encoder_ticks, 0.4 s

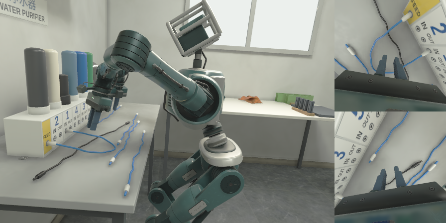R joints 119 30 -109 113 -83 83 -57, 430 -118 99, 22 -16 -96, -69 -72 -4, 23. L joints 128 40 -121 118 -82 76 -68, 433 183 97, 23 14 -96, 66 -75 5, 20. Torso joints 255. Base. Camera 164 981 363, -2 -97 -23, -100 0 7
3399,2389,806,3335,1104,2997,1401,23,3500,2498,672,3385,1114,2917,1278,20,255,0,0,2048

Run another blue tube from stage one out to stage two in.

3449,2569,753,3448,1112,3058,1528,23,3516,2403,679,3406,1190,2936,1564,20,256,0,0,2048
